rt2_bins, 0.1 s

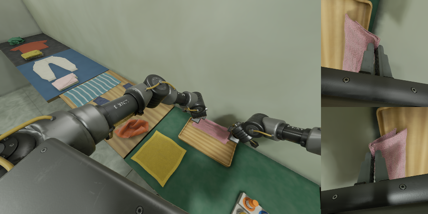R 658 -214 149, 57 -11 -82, -80 15 -58, 5. L 698 4 149, 56 -10 -82, 81 -15 57, 5. Base. Head 25 48. Camera 122 32 815, 61 28 -75, 42 -91 0

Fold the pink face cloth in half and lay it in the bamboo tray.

0 121 129 119 127 126 128 240 121 130 119 127 126 128 240 128 128 128 128 128
